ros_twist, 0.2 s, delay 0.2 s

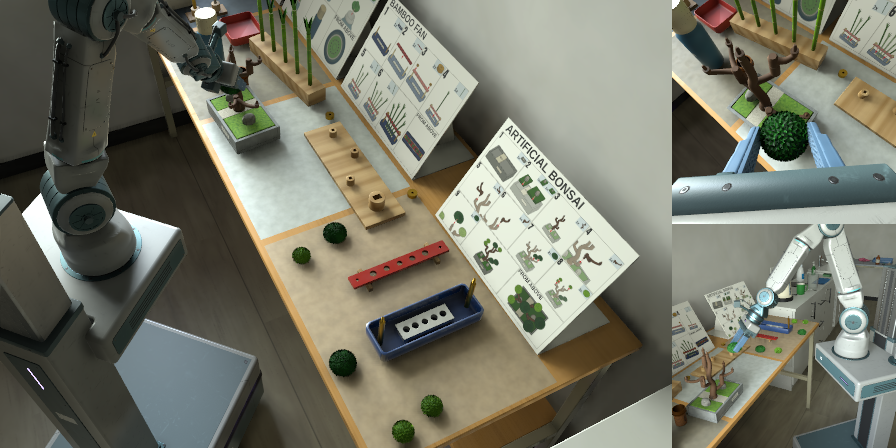R 553 -66 228, 62 0 -79, 1 -100 0, 53. Base. Camera -539 -732 1214, 60 21 -77, 34 -94 1

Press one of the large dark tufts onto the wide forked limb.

twist: {linear: {x: 0.029, y: 0.029, z: -0.094}, angular: {x: -0.03, y: -0.01, z: -0.29}}
gripper: {position: 0.043}
cmd_vel: {linear: {x: 0.000, y: 0.000}, angular: {z: 0.00}}
